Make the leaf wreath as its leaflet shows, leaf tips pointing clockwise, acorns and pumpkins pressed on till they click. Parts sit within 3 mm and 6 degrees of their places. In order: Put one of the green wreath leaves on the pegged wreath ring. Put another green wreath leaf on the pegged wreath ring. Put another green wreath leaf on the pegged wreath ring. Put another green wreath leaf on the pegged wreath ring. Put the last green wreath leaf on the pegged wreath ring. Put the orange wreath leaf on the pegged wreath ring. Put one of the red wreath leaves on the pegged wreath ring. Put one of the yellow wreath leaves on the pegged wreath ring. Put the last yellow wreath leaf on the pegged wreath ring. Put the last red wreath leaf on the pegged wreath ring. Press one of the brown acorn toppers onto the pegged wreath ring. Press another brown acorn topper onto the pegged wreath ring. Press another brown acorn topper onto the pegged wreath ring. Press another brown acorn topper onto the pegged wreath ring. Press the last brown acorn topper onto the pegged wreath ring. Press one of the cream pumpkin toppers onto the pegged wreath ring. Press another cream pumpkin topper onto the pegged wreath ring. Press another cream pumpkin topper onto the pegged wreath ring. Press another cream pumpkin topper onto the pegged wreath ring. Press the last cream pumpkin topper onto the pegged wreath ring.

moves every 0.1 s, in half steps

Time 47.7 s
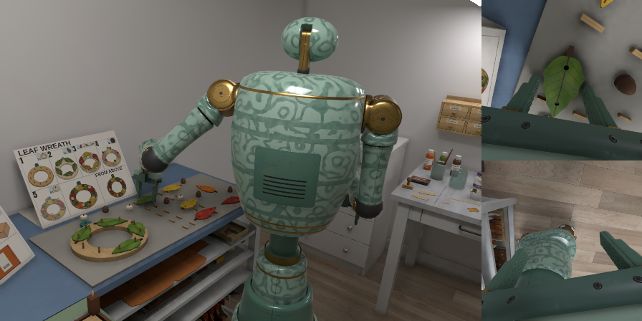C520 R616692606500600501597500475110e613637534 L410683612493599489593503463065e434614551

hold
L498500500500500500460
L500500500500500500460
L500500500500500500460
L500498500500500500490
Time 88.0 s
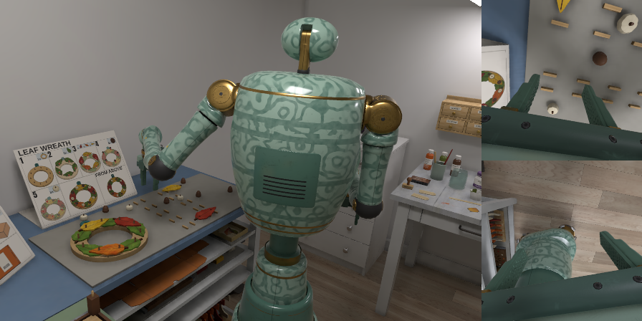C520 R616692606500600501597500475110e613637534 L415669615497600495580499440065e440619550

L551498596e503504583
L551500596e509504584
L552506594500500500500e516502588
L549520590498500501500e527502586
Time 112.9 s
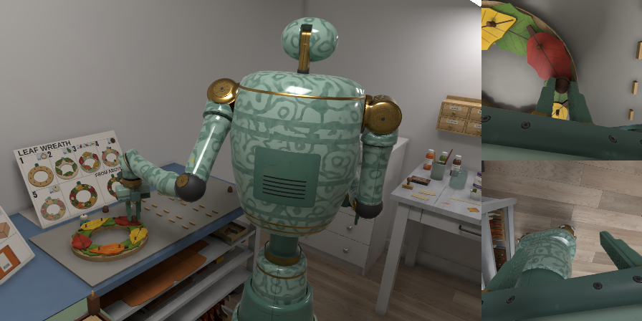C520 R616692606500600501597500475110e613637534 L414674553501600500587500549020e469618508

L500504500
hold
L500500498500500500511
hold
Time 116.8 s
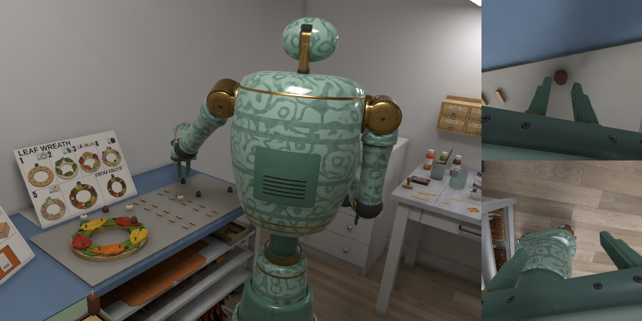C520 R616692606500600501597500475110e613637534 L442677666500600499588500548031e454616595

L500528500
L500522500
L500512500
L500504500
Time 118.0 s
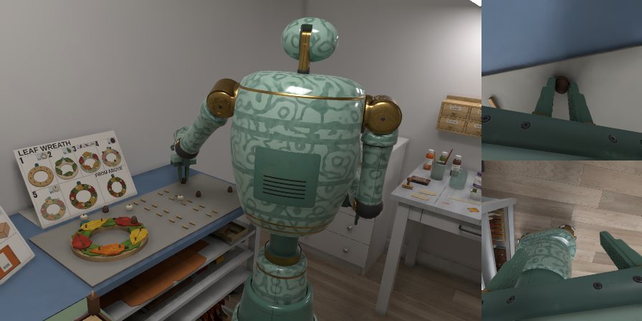C520 R616692606500600501597500475110e613637534 L442682666500600499588500548020e455616596

L500500500500500500492
hold
hold
L500478500500500500490
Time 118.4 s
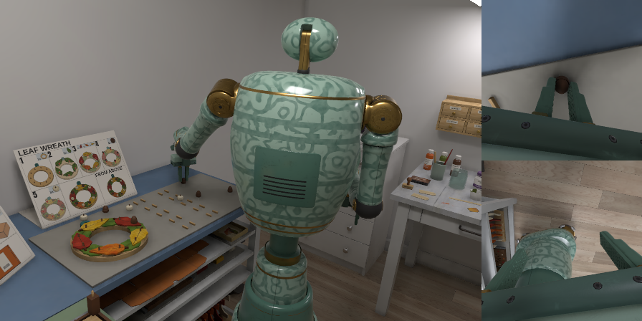C520 R616692606500600501597500475110e613637534 L442681666500600499588500548020e455616596

L499454496
L489430477
L478424454
L463438430
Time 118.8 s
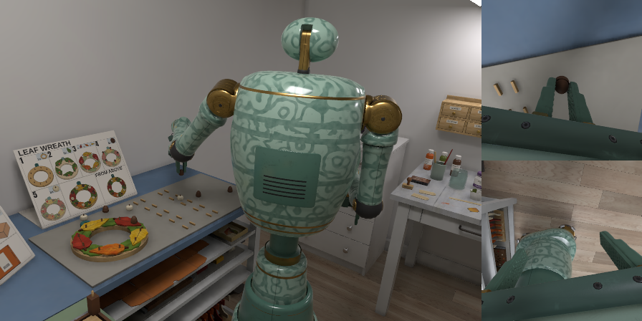C520 R616692606500600501597500475110e613637534 L439667660500600500588500548020e451618590

L453462411
L450484400
L448494397e469506406
L446500397e478506409
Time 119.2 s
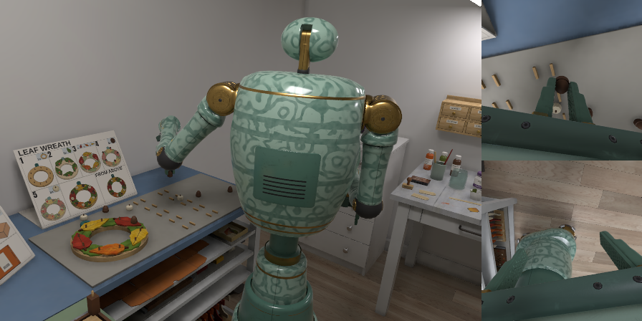C520 R616692606500600501597500475110e613637534 L429664640500600500588500548020e442619572

L446500397e484502410
L446500397e488500411
L446500397e496498413
L448502395e501496416
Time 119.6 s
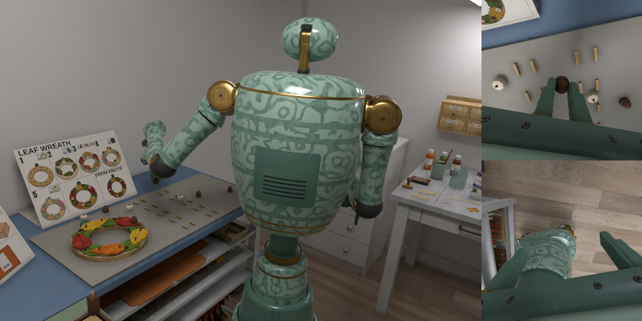C520 R616692606500600501597500475110e613637534 L418664619501600500588499548020e440620554

L448500397e506494421
L447500395e509494426
L447502395e512494431
L446502397e515492436
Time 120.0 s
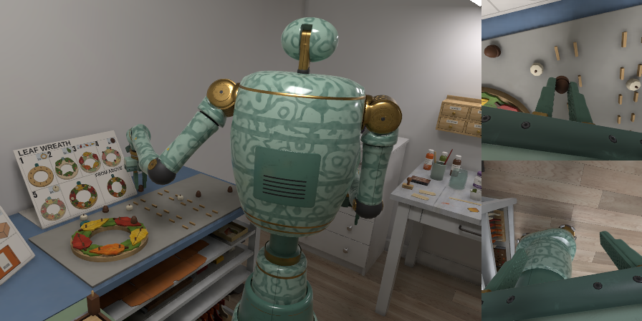C520 R616692606500600501597500475110e613637534 L407664598501600500588499548020e442619538

L448500397e516490442
L448500397e514490448
L448500397e513490454
L446500397e512488460
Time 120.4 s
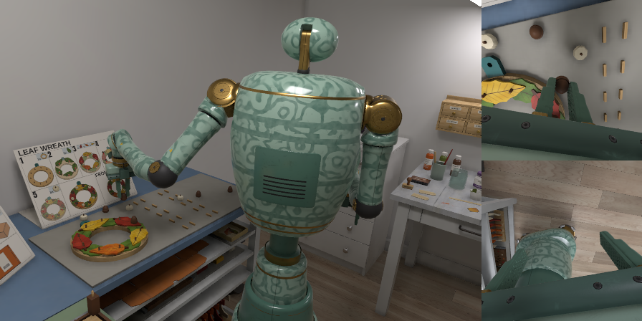C520 R616692606500600501597500475110e613637534 L396664576501600500588499548020e445616527

L448502399e510488465
L449510402e508490473
L454518409e507494481
L468528435
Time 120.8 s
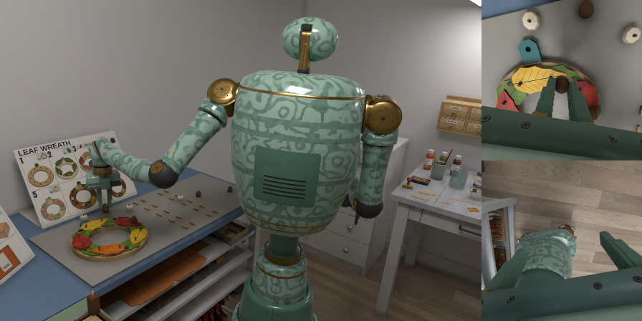C520 R616692606500600501597500475110e613637534 L386667557501600500588499548020e447614521

L482532465
L493522486
hold
hold
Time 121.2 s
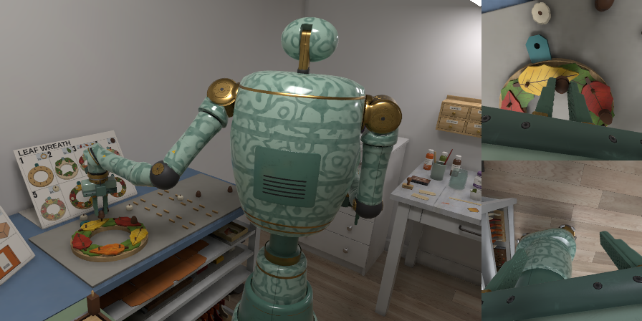C520 R616692606500600501597500475110e613637534 L384671554501600499588500548020e448615521

hold
L500502502
L499506504
L500508502
L500510500
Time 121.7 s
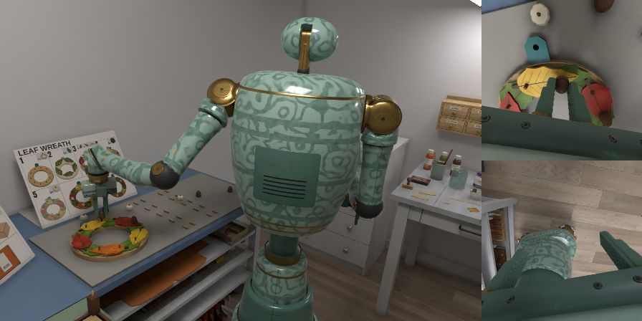C520 R616692606500600501597500475110e613637534 L384672554501600499588500548020e448615522

L500512498
L502518499
L502520499
hold
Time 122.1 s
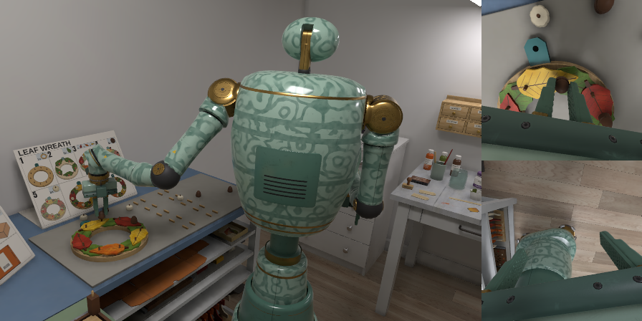C520 R616692606500600501597500475110e613637534 L384672555500600500588501548020e448615522

R498498500
hold
L503516497
L503506497504500499500
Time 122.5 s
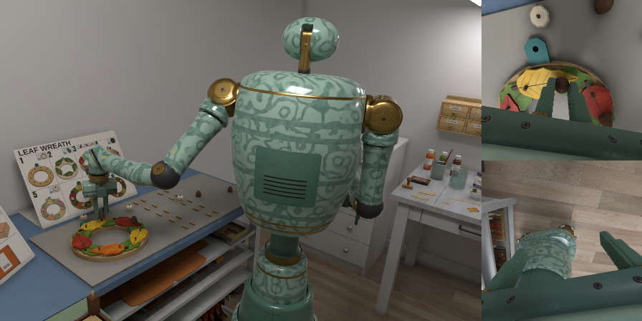C520 R616692606500600501597500475110e613637534 L384672555500600500588500548020e448616522

L500494498508500500500
L501492496516500504500
L501492496519500507500
L503496497513500505500
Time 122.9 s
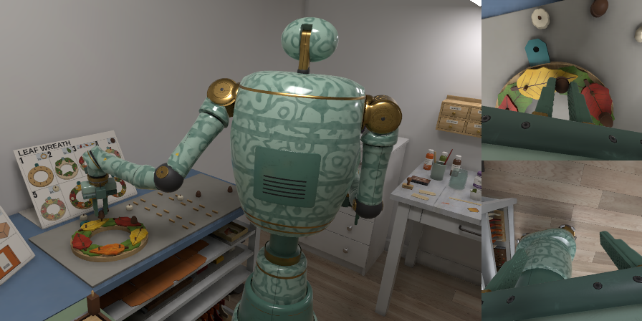C520 R616692606500600501597500475110e613637534 L384671554497599511588498548020e451616519

hold
hold
L500502502
L500504500
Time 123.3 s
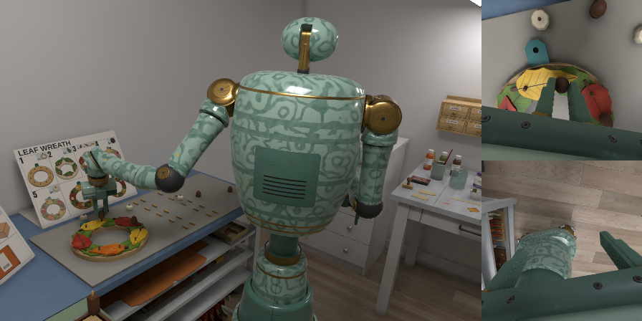C520 R616692606500600501597500475110e613637534 L384671554497599511588498548020e452617519

L500506500
L500510500
L500514500
L500516500
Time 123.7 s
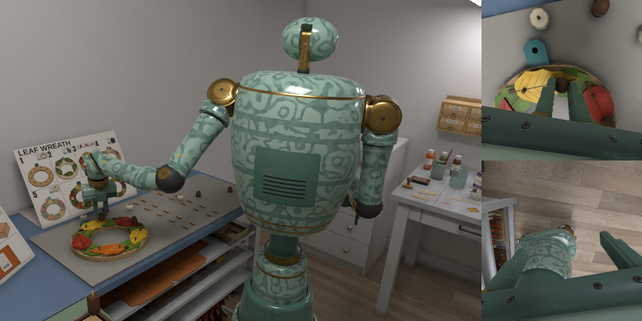C520 R616692606500600501597500475110e613637534 L384674554497599511588498548020e452617520

L500510500
hold
hold
L502504500489500495500e489500514
